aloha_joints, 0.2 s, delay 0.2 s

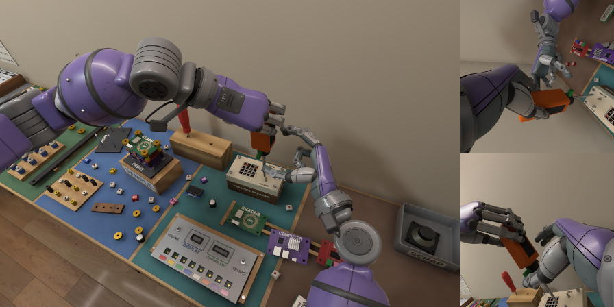R joints 34 19 -2 101 98 -41 -3, 543 -91 230, 18 97 -16, 91 -10 41, 77, tips 15 1 124, 24 93 126, 7 93 126, -10 40 66. L joints 95 29 -64 109 61 -59 -36, 547 -48 290, 69 -7 -72, 11 99 1, 36, tips 18 -25 128, 22 -76 129, 3 -75 131, -17 -73 125. Torso joints 456. Base. Camera 182 -197 630, 58 36 -74, 45 -89 -7
[1.666, 0.509, -1.122, 1.894, 1.057, -1.031, -0.629, 0.37, 0.018, -0.025, 0.128, 0.022, -0.076, 0.129, 0.003, -0.075, 0.131, -0.017, -0.073, 0.125, 0.585, 0.331, -0.043, 1.757, 1.705, -0.712, -0.047, 0.80, 0.015, 0.001, 0.124, 0.024, 0.093, 0.126, 0.007, 0.093, 0.126, -0.010, 0.040, 0.066, 0.456, 0.000, 0.000, 0.000]

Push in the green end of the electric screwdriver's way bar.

[1.666, 0.510, -1.121, 1.898, 1.056, -1.033, -0.626, 0.22, 0.014, -0.065, 0.114, 0.022, -0.062, 0.128, 0.004, -0.060, 0.127, -0.014, -0.058, 0.122, 0.660, 0.328, -0.107, 1.697, 1.681, -0.753, -0.049, 0.80, 0.015, 0.001, 0.124, 0.024, 0.093, 0.126, 0.006, 0.092, 0.126, -0.010, 0.040, 0.066, 0.456, 0.000, 0.000, 0.000]
